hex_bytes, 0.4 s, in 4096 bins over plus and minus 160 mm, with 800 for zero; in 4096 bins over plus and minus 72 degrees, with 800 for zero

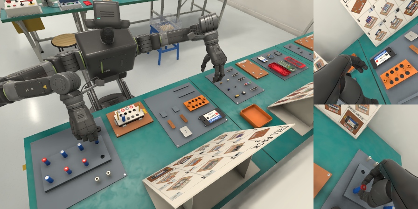R -213 575 334, 0 100 -1, 51 -1 -86, 2, tips 15 33 124, 16 57 126, 7 43 69, -10 40 61, -21 40 55. L 273 491 632, 0 100 0, -51 0 86, 73, tips 15 -3 124, 24 -91 125, 6 -91 125, -10 -41 66, -21 -39 60. Base. Camera 639, 4 75 66, 100 -5 0

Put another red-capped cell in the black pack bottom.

B067345CD800800800FFF7FD80C8038008008008018027CA8018067E27F980D7E08008008008008008003B9800800800800800800800800800800800800800800800800800800
